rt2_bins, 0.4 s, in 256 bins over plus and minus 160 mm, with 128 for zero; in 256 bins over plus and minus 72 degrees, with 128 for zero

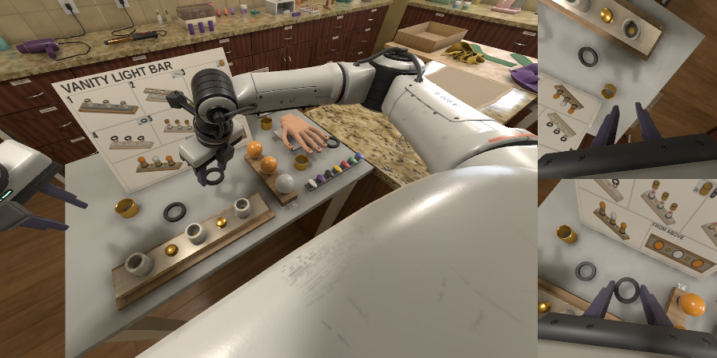R 496 -88 936, 32 11 -94, 33 -94 0, 57. L 499 199 990, 34 7 -94, -59 79 -15, 37. Base. Head -32 52. Camera 134 -40 1331, 53 -33 -78, -53 -85 0

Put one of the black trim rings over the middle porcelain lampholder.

0 76 169 153 128 128 151 154 128 128 128 128 128 128 181 128 128 128 128 128
